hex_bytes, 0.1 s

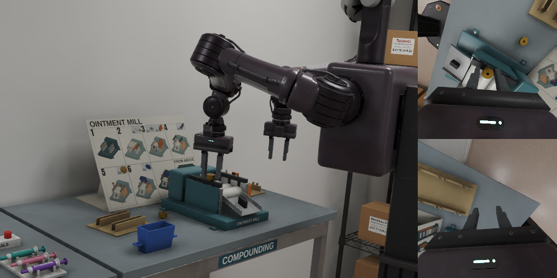R 277 398 2066, 0 100 0, 97 0 -24, 40. L 38 407 1745, 0 100 0, -95 0 33, 33. Base. Camera 549, 1 17 99, 100 -8 0

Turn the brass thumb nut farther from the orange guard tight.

800800800800800800A39803800805802800526B24800800800
